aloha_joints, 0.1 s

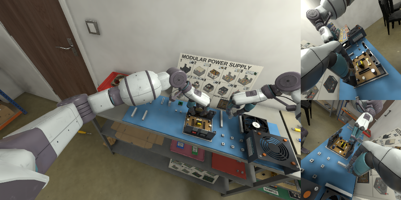R joints 56 55 -45 93 98 -76 -62, 644 -305 953, 0 1 -100, 8 100 1, 0, tips 22 45 153, 24 75 154, 9 56 78. L joints 64 26 -64 98 80 -59 -38, 610 -126 945, 5 -17 -98, 4 98 -17, 10, tips 23 -37 153, 23 -80 155, 9 -56 79. Torso joints 541. Base. Head 14 48. Camera 140 19 1517, 64 16 -75, 25 -97 0
[1.122, 0.454, -1.111, 1.706, 1.398, -1.031, -0.656, 0.09, 0.023, -0.037, 0.153, 0.023, -0.080, 0.155, 0.009, -0.056, 0.079, 0.982, 0.963, -0.789, 1.617, 1.712, -1.319, -1.081, 0.00, 0.022, 0.045, 0.153, 0.024, 0.075, 0.154, 0.009, 0.056, 0.078, 0.541, 0.000, 0.000, 0.000, 0.250, 0.843]

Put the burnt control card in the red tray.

[1.136, 0.454, -1.118, 1.715, 1.380, -1.047, -0.636, 0.00, 0.024, -0.051, 0.149, 0.025, -0.065, 0.151, 0.009, -0.056, 0.080, 0.983, 0.963, -0.788, 1.619, 1.712, -1.319, -1.080, 0.00, 0.022, 0.053, 0.151, 0.025, 0.066, 0.152, 0.009, 0.056, 0.078, 0.541, 0.000, 0.000, 0.000, 0.250, 0.843]
